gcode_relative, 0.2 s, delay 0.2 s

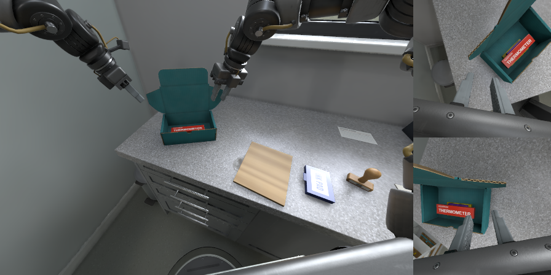R 611 -126 166, 22 26 -94, 28 -94 -20, 34. L 624 171 183, 21 -36 -91, -84 -55 2, 30. Base. Head -8 44. Camera 131 -11 424, 71 -10 -70, -14 -99 0

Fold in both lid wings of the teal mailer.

T1 G91 G1 X7.6 Y-12.9 Z4.8 A-1.0 B-4.0 C15.3 S29.6
T2 G91 G1 X8.4 Y-0.6 Z-2.0 A-0.5 B-0.4 C-6.3 S30.4
